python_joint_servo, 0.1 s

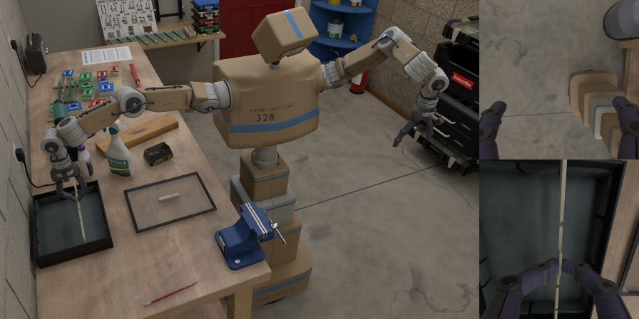R joints -23 111 -51 39 -20 72 -8, 147 -801 981, 8 7 -99, -4 100 6, 0, tips 0 -7 145, 0 7 146. L joints 142 20 -146 68 -82 55 -153, 440 357 1148, 0 0 -100, 0 -100 0, 126, tips 0 75 146, 0 -74 147. Torso joints 501. Base. Camera 1261 -655 1965, -72 30 -63, 37 93 2
right.servo_j([-0.405, 1.938, -0.896, 0.683, -0.357, 1.252, -0.138])
right.gripper.move(0.000)
right.move_thumb(0.000, -0.007, 0.145)
right.move_index(0.000, 0.007, 0.146)
left.servo_j([2.484, 0.345, -2.553, 1.187, -1.439, 0.963, -2.667])
left.gripper.move(0.126)
left.move_thumb(0.000, 0.075, 0.146)
left.move_index(0.000, -0.074, 0.147)
torso.move(0.501)
base.move(0.000, 0.000, 0.000)

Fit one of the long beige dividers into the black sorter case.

right.servo_j([-0.360, 1.926, -0.915, 0.690, -0.367, 1.237, -0.158])
right.move_thumb(0.000, 0.014, 0.134)
right.move_index(0.000, -0.027, 0.124)
